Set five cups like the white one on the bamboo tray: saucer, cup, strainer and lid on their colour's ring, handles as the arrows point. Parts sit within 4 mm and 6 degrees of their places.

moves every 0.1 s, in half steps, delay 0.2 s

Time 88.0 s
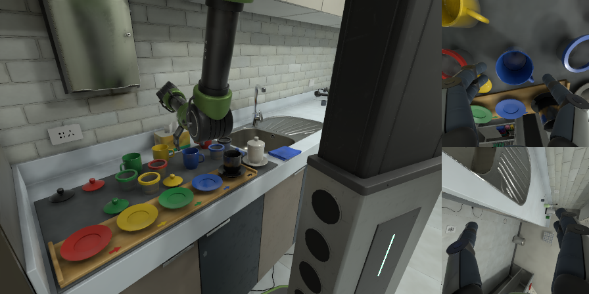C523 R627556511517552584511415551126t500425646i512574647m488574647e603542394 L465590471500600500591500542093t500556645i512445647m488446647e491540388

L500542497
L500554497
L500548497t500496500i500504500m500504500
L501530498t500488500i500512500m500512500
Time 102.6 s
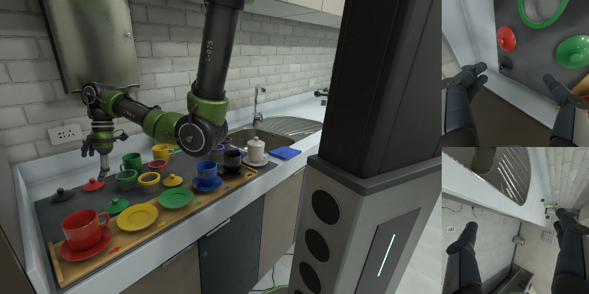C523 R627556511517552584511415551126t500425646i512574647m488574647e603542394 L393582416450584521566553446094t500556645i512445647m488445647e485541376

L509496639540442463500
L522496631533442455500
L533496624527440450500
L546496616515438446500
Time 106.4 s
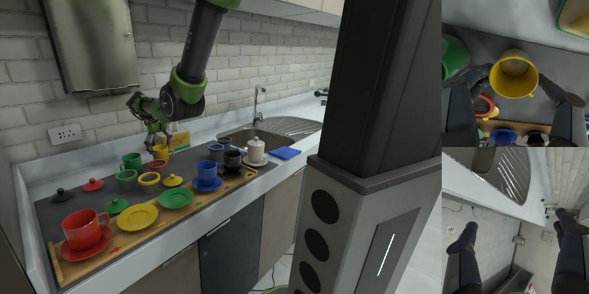C523 R627556511517552584511415551126t500425646i512574647m488574647e603542394 L428599482500600500565500576067t500541645i512457647m488457647e472529403

L503426480500496500500
L505406454500490500500
L508398426500486500500
L511408391500478500500
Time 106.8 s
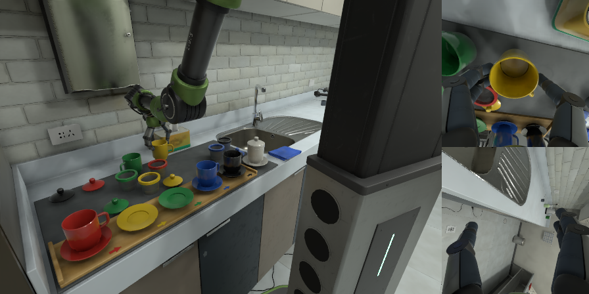C523 R627556511517552584511415551126t500425646i512574647m488574647e603542394 L428589479500600500563500578067t500541645i512457647m488457647e474532400

L512426367500474500500
L512452350500470500500
L513472345498470499500
L512488342498470499500
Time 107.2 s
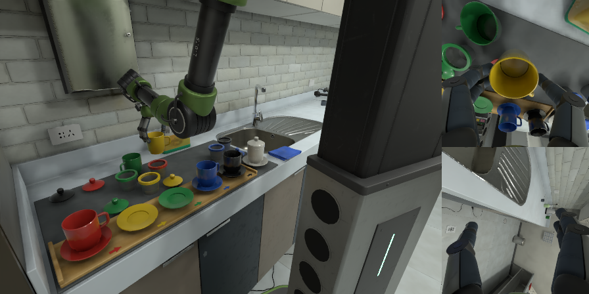C523 R627556511517552584511415551126t500425646i512574647m488574647e603542394 L430576459500600501552499586067t500541645i512457647m488457647e483539386

L513496345498470499500
L513500345498470499500
L513500345498468499500
L512502342497468500500
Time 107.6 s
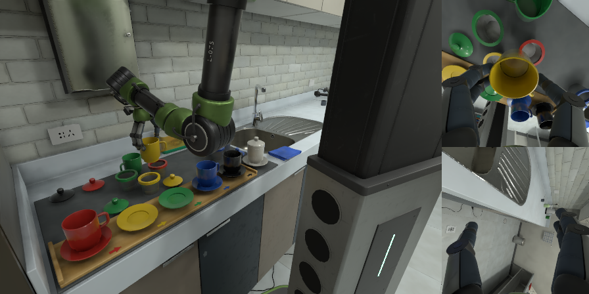C523 R627556511517552584511415551126t500425646i512574647m488574647e603542394 L432574433500600501536499593067t500541645i512457647m488457647e495543371

L512504342497468500500
L512518342497470500500
L513534345500470500500
L513554355500472500500
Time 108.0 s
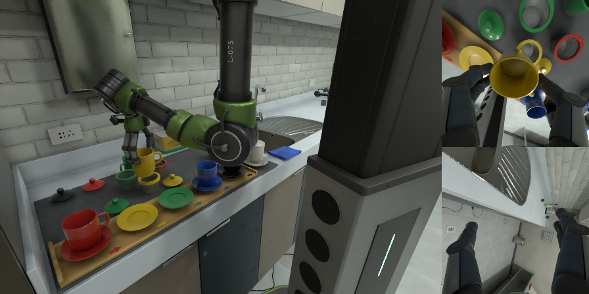C523 R627556511517552584511415551126t500425646i512574647m488574647e603542394 L434575407500600501518499598067t500541645i512457647m488457647e510543364

L512566370499474502500
L508562399497480500500
L505550429497486500500
L503530460
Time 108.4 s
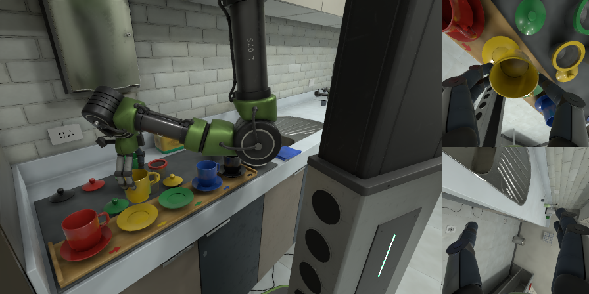C523 R627556511517552584511415551126t500425646i512574647m488574647e603542394 L436585385500600501503499600067t500541645i512457647m488457647e521542366

L501514481
hold
hold
hold
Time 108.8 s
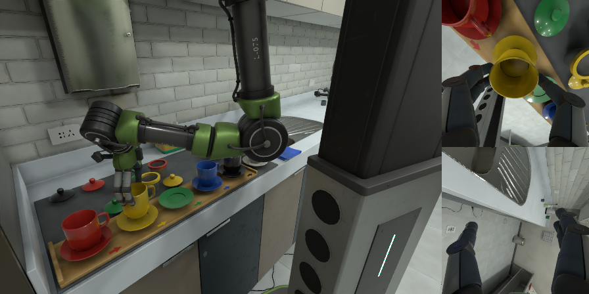C523 R627556511517552584511415551126t500425646i512574647m488574647e603542394 L436588380500600500500500600067t500541645i512457647m488457647e522542367

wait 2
L498510499498500499500
L498522499
L498528499
L500526500t500486499i500512499m500512499
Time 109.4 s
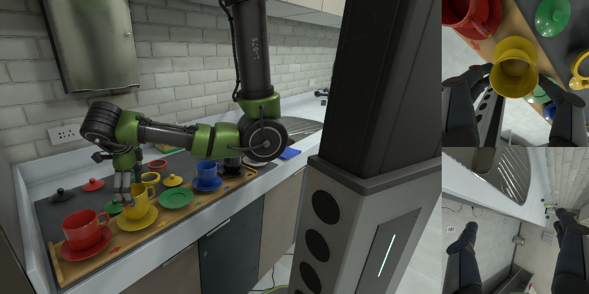C523 R627556511517552584511415551126t500425646i512574647m488574647e603542394 L436589380500600500500500600067t500541645i512457647m488457647e522542367

L500518500501500498500t500495500i500504500m500504500
L501510498t500501500i500499500m500499500
Lt500502500i500498500m500498500
L501500498t500503500i500497500m500497500
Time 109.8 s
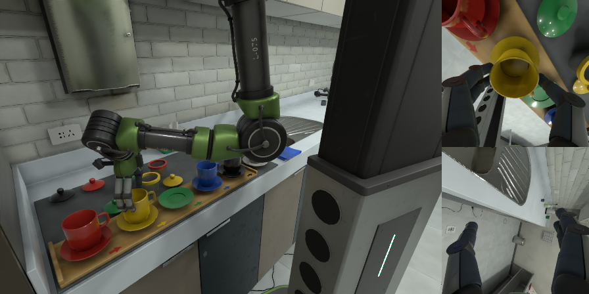C523 R627556511517552584511415551126t500425646i512574647m488574647e603542394 L436594380501600500500500600069t500543645i512457647m488456647e521542367

L501498498t500503500i500496500m500496500
L501494498t500505500i500496500m500496500
L501486498t500511500i500490500m500490500
L501476498i500492500m500493500
L500460500m500495500
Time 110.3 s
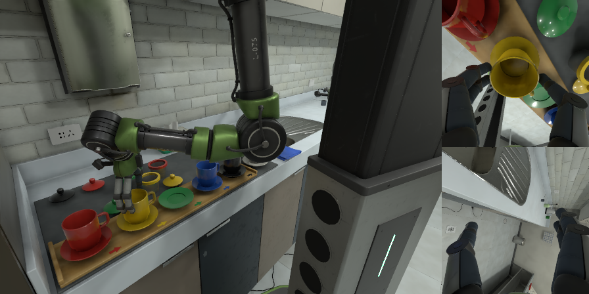C523 R627556511517552584511415551126t500425646i512574647m488574647e603542394 L436593380501600500500500600079t500548645i512452647m488452647e521542367

L499448502500502500500
L493454517500510503500
L487468538500520503500
L472484571501536506500
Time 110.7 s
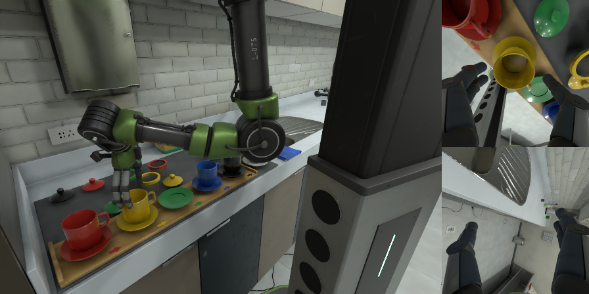C523 R627556511517552584511415551126t500425646i512574647m488574647e603542394 L436587380501600500501500600093t500556645i512445647m488446647e520542367

L461494600502552507500
L450498625503564510500
L446500637504572511500
L444498643507574510500
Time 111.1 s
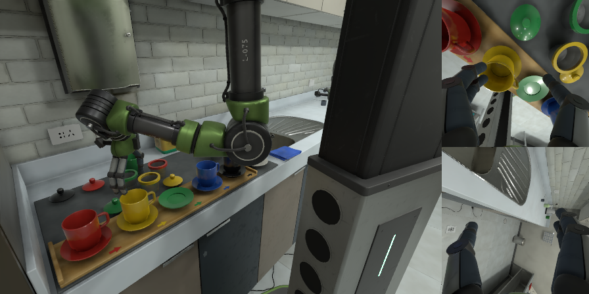C523 R627556511517552584511415551126t500425646i512574647m488574647e603542394 L430584393497600500523501597093t500556645i512445647m488446647e514543365

L443498644509576512500
L443498644510574513500
L446498644512574514500
L446498644513574512500
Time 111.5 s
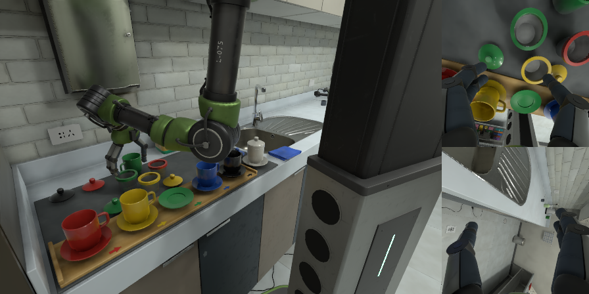C523 R627556511517552584511415551126t500425646i512574647m488574647e603542394 L419584420491599506566501575094t500556645i512445647m488446647e491542371

L445498641513574512500
L447508632511570508500
L451522620508564503500
L463528594502550497500
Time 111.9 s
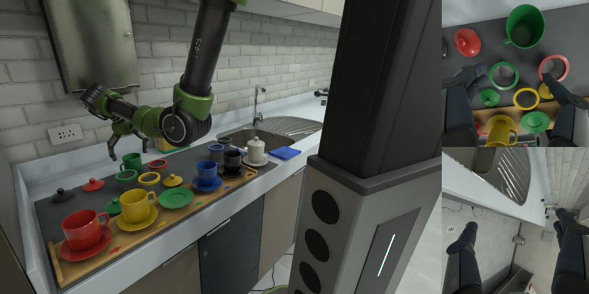C523 R627556511517552584511415551126t500425646i512574647m488574647e603542394 L409585444490598517591502541094t500556645i512445647m488446647e473536384

L475528564501534496500
L489518534500518497500
hold
L502500501500502500500
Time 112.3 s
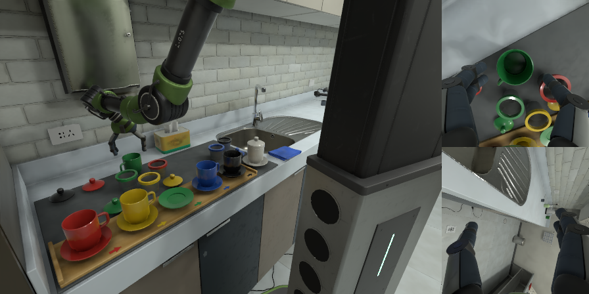C523 R627556511517552584511415551126t500425646i512574647m488574647e603542394 L404590458496598520598500518094t500556645i512445647m488446647e460527395

hold
hold
hold
L501522498
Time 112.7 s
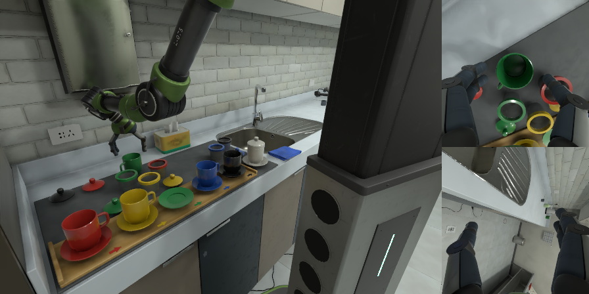C523 R627556511517552584511415551126t500425646i512574647m488574647e603542394 L404590458496598520598500517094t500556645i512445647m488446647e459526396

L504542498
L504552498
L504546498t500495501i500504500m500503500
L501530498t500487501i500511500m500511500
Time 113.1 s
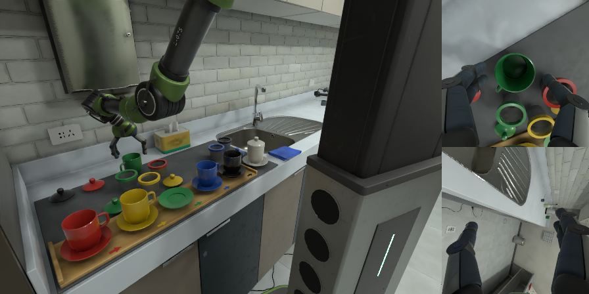C523 R627556511517552584511415551126t500425646i512574647m488574647e603542394 L404596458497598519598500517094t500556645i512445647m488446647e459526396

Lt500488500i500511500m500511500
L501502498t500489500i500512500m500511500
Lt500490500i500512500m500511500
Lt500497500i500502500m500502500
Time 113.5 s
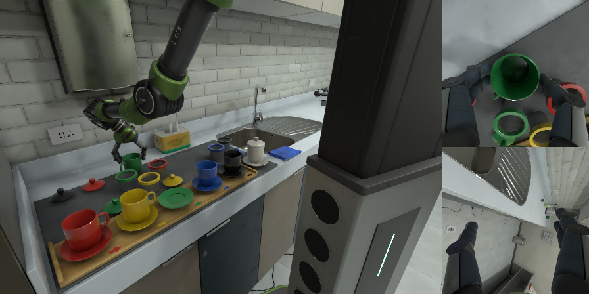C523 R627556511517552584511415551126t500425646i512574647m488574647e603542394 L404600458497598520598500517073t500545646i512455647m488455647e458525397

Lt500491498i500506499m500506499
Lt500483497i500511499m500511499
L501496498t500483497i500513499m500512499
L501486498t500481497i500516498m500516498
L501470498502500501500
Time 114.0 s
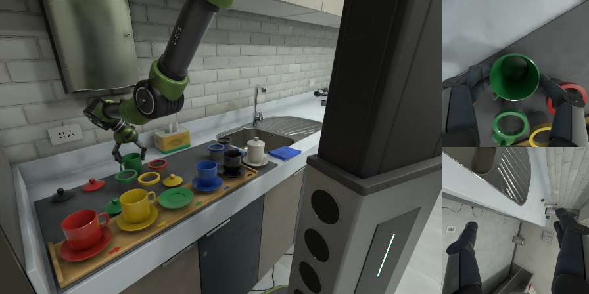C523 R627556511517552584511415551126t500425646i512574647m488574647e603542394 L404600458496598520598500518067t500542645i512457647m488457647e458525397

L501442498507500508500
L502416497515502516500
L505398496531506533500
L506388495542512548500
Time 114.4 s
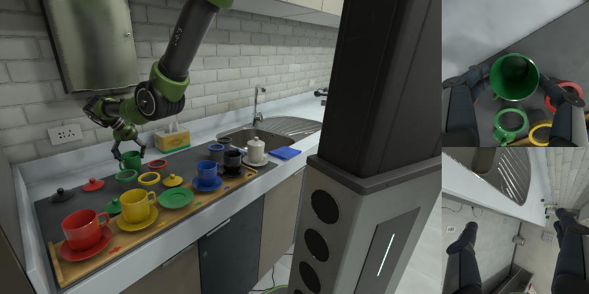C523 R627556511517552584511415551126t500425646i512574647m488574647e603542394 L403594458494598521598502517067t500541645i512457647m488457647e462528394

L504388495542528558500
L498394499534544562500
L495418504516560562500
L491446506502570561500
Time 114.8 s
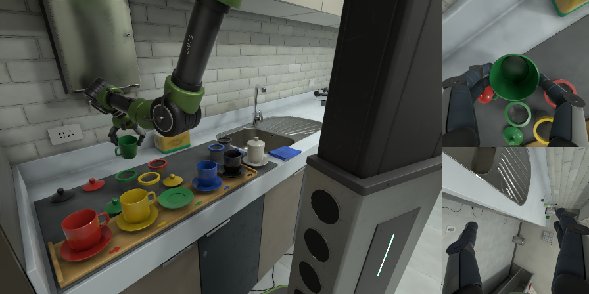C523 R627556511517552584511415551126t500425646i512574647m488574647e603542394 L403576458472586543596526511067t500541645i512457647m488457647e474536385

L491470506489574559500
L493486502478574556500
L498492499471574553500
L504494495466572549500
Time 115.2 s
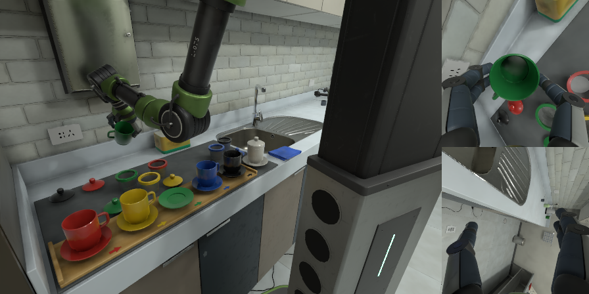C523 R627556511517552584511415551126t500425646i512574647m488574647e603542394 L401567459465574557578557475067t500541645i512457647m488457647e476537385

L510496487463570547500
L517496483457570545500
L525496476455570541500
L531496471450570538500
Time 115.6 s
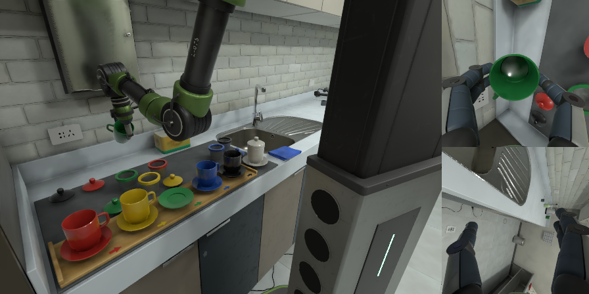C523 R627556511517552584511415551126t500425646i512574647m488574647e603542394 L402567458467576556541565436067t500541645i512458647m488458647e478537387

L537496463448570534500
L545496456446570530500
L554494448445572524500
L563496442443576517500
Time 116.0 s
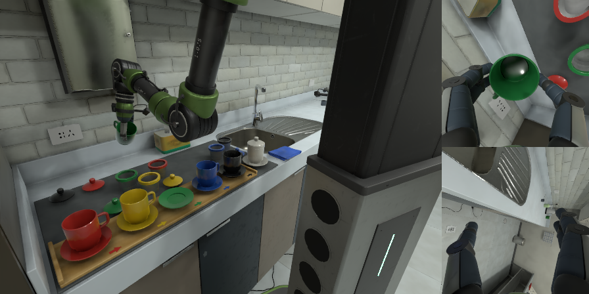C523 R627556511517552584511415551126t500425646i512574647m488574647e603542394 L407567453472584546496547412067t500541645i512458646m488458647e483539386

L570496435440578508500
L578496428437580501500
L583496422439582492500
L589500417441584486500
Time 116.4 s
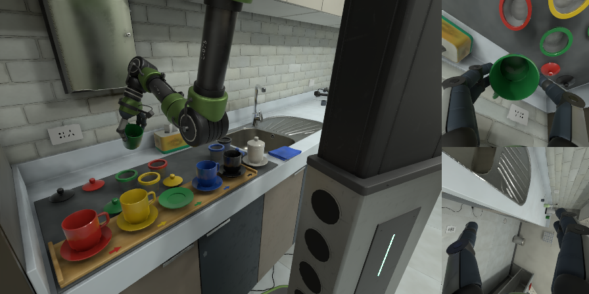C523 R627556511517552584511415551126t500425646i512574647m488574647e603542394 L417567443480594526453514413067t500541645i512458646m488458647e491541382

L595508409445588480500
L601522403449590478500
L605546399458590476500
L608568398467588481500
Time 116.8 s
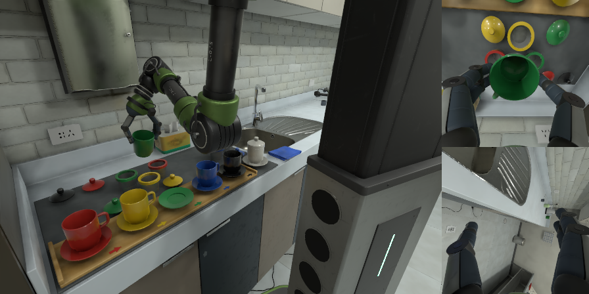C523 R627556511517552584511415551126t500425646i512574647m488574647e603542394 L433568429495600499417495445067t500541645i512458646m488457647e500543372

L607586400478584486500
L599590407489576492500
L580574425496560495500
L556554447500542497500
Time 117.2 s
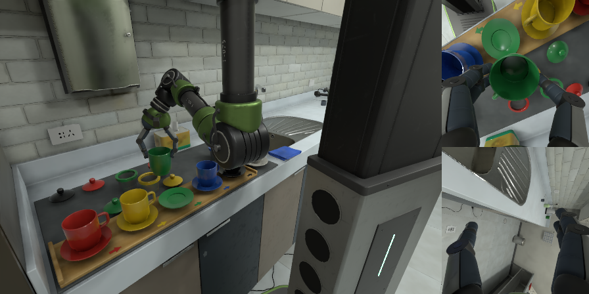C523 R627556511517552584511415551126t500425646i512574647m488574647e603542394 L449577414500598482401498488067t500541645i512458647m488457647e511542355

L531528471
L514514488501510498500
hold
hold
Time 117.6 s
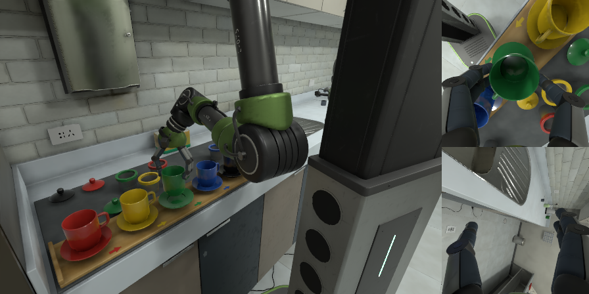C523 R627556511517552584511415551126t500425646i512574647m488574647e603542394 L460588404496598480401500517067t500541645i512458647m488457647e520537336

hold
hold
L499508494
L498520493
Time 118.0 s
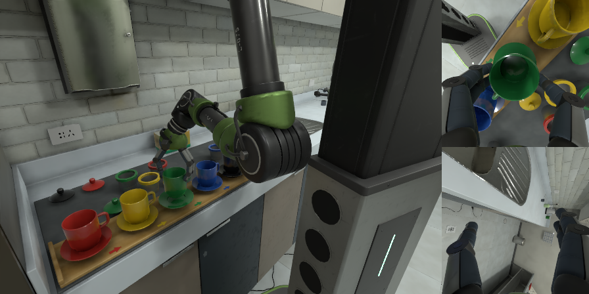C523 R627556511517552584511415551126t500425646i512574647m488574647e603542394 L460589404497598481402500518067t500541645i512458647m488457647e520537335

L498528493
L498526496t500486499i500512499m500512499
L498518499t500495500i500504500m500504500
L500510500t500501500i500499500m500499500
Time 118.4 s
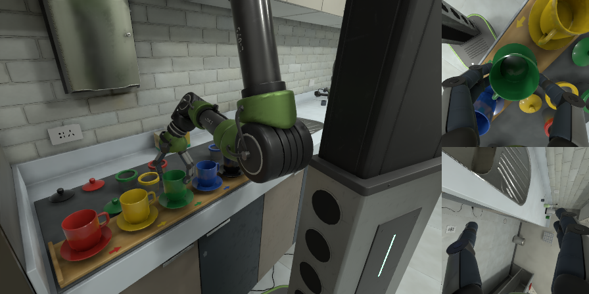C523 R627556511517552584511415551126t500425646i512574647m488574647e603542394 L460592403497598481402500518067t500541645i512458647m488457647e521537335

Lt500502500i500498500m500498500
Lt500503500i500497500m500497500
L501498498t500504500i500496500m500496500
L501494498t500505500i500495500m500495500
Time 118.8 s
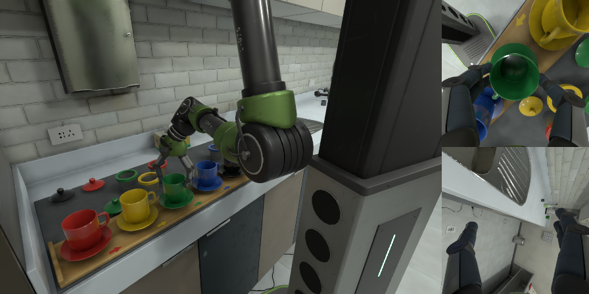C523 R627556511517552584511415551126t500425646i512574647m488574647e603542394 L460594403497598481402500518071t500544645i512456647m488456647e521537335

L501486498t500512500i500489500m500489500
L500474500t500510500i500491500m500491500
L502454507
L507438518500502500500
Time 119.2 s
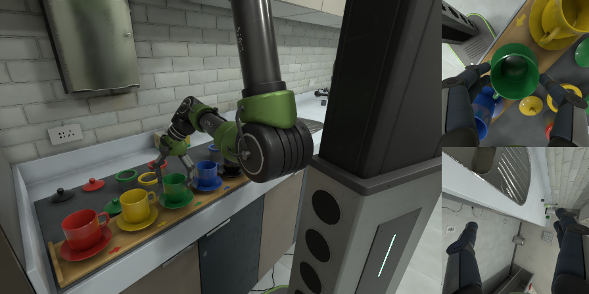C523 R627556511517552584511415551126t500425646i512574647m488574647e603542394 L460593403497598481402500518088t500553645i512448647m488448647e521537335

L518440546503506500500
L530456577503510500500
L542476611506514499500
L551490632507518498500
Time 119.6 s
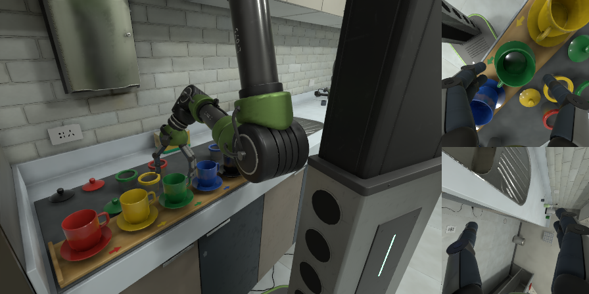C523 R627556511517552584511415551126t500425646i512574647m488574647e603542394 L462584408496598482402500520096t500557645i512444647m488444647e516538338

L557496644507520498500
L558498650508520496500
L560498651508520496500
L558498650508518496500
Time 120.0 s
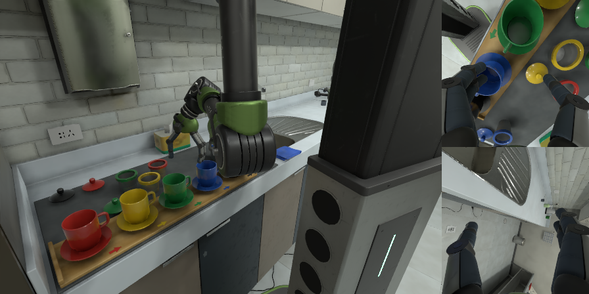C523 R627556511517552584511415551126t500425646i512574647m488574647e603542394 L470582430495599485405500530096t500557645i512444647m488444647e507542352

L559498648508520496500
L559498648508520496500
L559498648508520496500
L559498648508520496500
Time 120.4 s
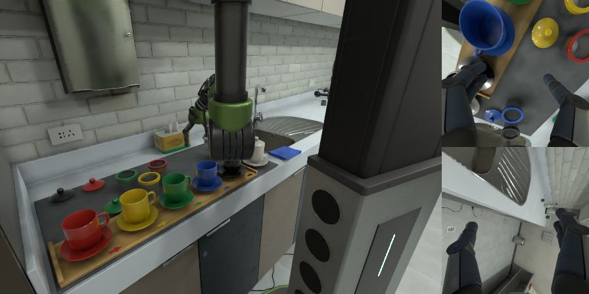C523 R627556511517552584511415551126t500425646i512574647m488574647e603542394 L478582453495599489408500539096t500557645i512444647m488444647e504543368

L558498650508520496500
L557500649509520494500
L557508649509520494500
L558522647509518494500
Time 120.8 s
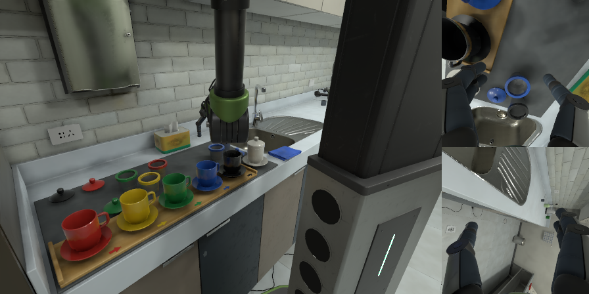C523 R627556511517552584511415551126t500425646i512574647m488574647e603542394 L489582482496600493414500551096t500557645i512444647m488444647e505539394

L555546640508518496500
L548562627508516496500
L537562597507514498500
L524548565505510496500
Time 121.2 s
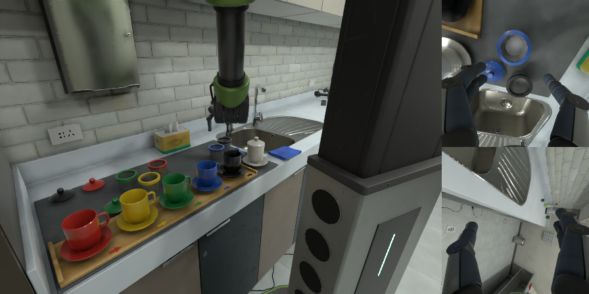C523 R627556511517552584511415551126t500425646i512574647m488574647e603542394 L498587507498600497420500560096t500557645i512444647m488444647e508530414

L512528534
hold
hold
L498500496
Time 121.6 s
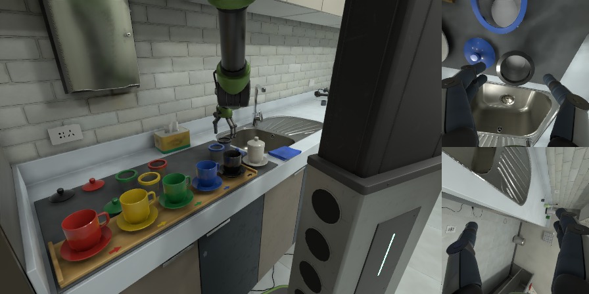C523 R627556511517552583511415551126t500425646i512574647m488574647e603542394 L503595519500600499423501564096t500557645i512444647m488444647e509524423

hold
hold
hold
hold
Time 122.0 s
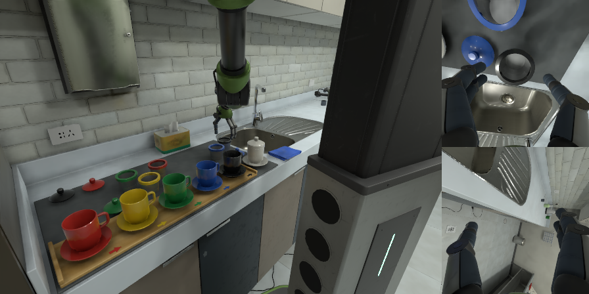C523 R627556511517552584511415551126t500425646i512574647m488574647e603542394 L503595519500600500424500564096t500557645i512444647m488444647e509524423

L497498498
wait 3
L500516497
L500532497
L500540497
L500534497t500495500i500504500m500504500
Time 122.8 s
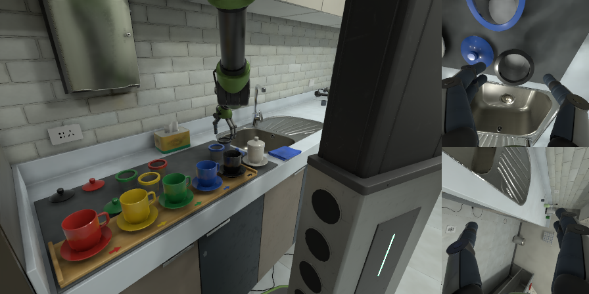C523 R627556511517552584511415551126t500425646i512574647m488574647e603542394 L502596519500600500424500564096t500557645i512444647m488444647e509524423

L500522497t500487500i500512500m500511500
Lm500511500
Lt500488500i500512500m500511500
Lt500495500i500511500m500512500
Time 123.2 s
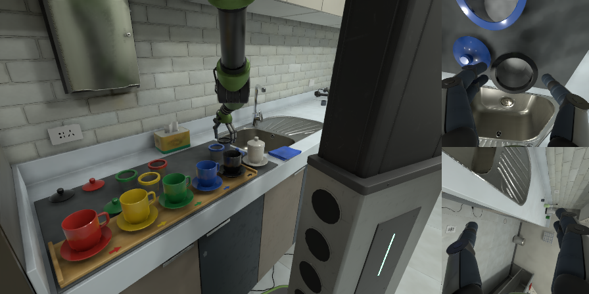C523 R627556511517552584511415551126t500425646i512574647m488574647e603542394 L503602519500600500424500564081t500549645i512451647m488450647e509522425

Lt500497500i500501500m500501500
L500498497t500491500i500504500m500504500
Lt500484498i500508499m500507499
L500496497t500483498i500510499m500510499
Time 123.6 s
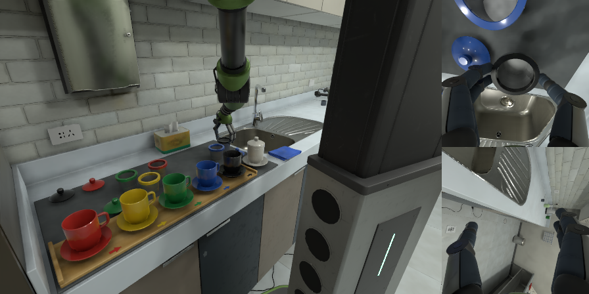C523 R627556511517552584511415551126t500425646i512574647m488574647e603542394 L503602519500600500424500564073t500546645i512456647m488455647e509522425

L500486497t500484498i500513499m500513499
L500472497
L500444490
L501418478
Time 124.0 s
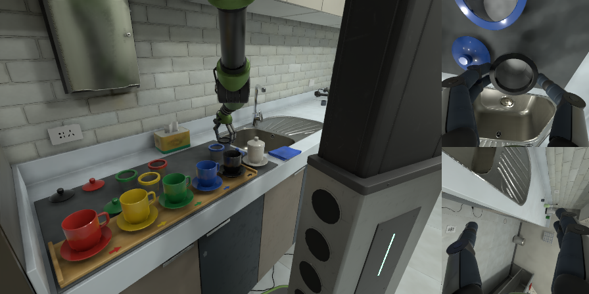C523 R627556511517552584511415551126t500425646i512574647m488574647e603542394 L503601519500600500423500564071t500543645i512455647m488454647e509523424

L504396448
L506386415
L510392378500500500500
L513406355
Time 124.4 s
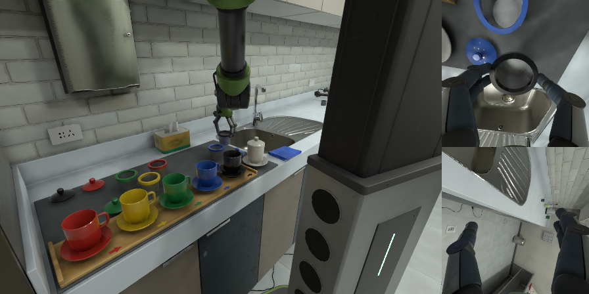C523 R627556511517552584511415551126t500425646i512574647m488574647e603542394 L503588515500600500423500564071t500543645i512455647m488454647e509530415

L515434339
L514458334
L513480331
L514492334
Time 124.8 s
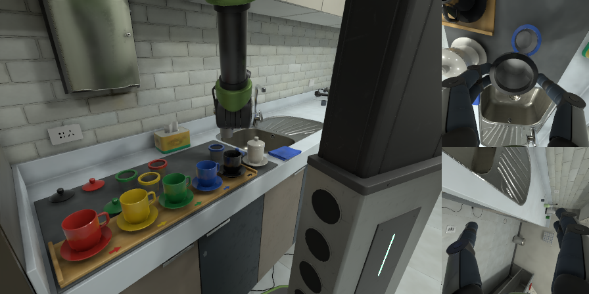C523 R627556511517552584511415551126t500425646i512574647m488574647e603542394 L505574495500600501423499564071t500543645i512455647m488454647e508537399

L513500341
L512502352
L510510383
L506514418
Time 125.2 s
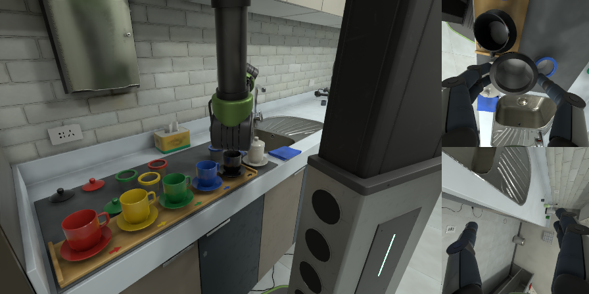C523 R627556511517552584511415551126t500425646i512574647m488574647e603542394 L508571467500600501423499564071t500543645i512455647m488454647e506543375

L503514455
hold
hold
hold
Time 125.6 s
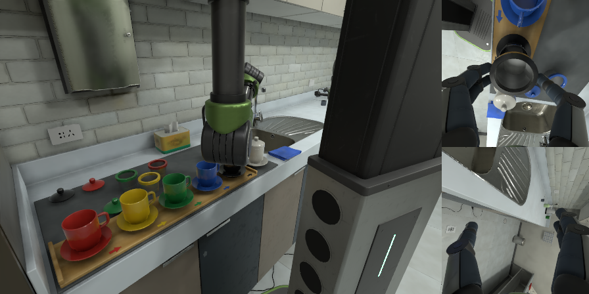C523 R627556511517552584511415551126t500425646i512574647m488574647e603542394 L509573451500600500423500564071t500543645i512455647m488454647e502543359

hold
hold
hold
hold
L502498497
